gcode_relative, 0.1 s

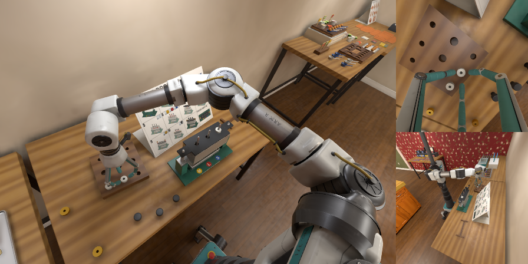R 573 91 929, 1 0 -100, -99 13 -1, 38, tips 0 -26 200, 22 13 200, -21 12 200. Base. Camera 216 175 1627, 34 -53 -78, -73 -67 13

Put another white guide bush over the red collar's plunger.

G91 G1 X1.9 Y-0.6 Z-8.3 A0.0 B0.0 C0.0 S37.3
